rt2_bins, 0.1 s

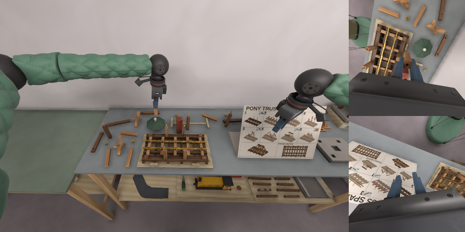R 542 -428 1162, 0 0 -100, -54 84 0, 30. L 701 111 1147, -2 15 -99, 99 14 0, 17. Base. Head 1 43. Camera 146 -1 1593, 73 2 -69, 3 -100 0

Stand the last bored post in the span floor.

0 128 128 128 128 128 128 186 125 111 129 128 128 124 254 128 128 128 128 128
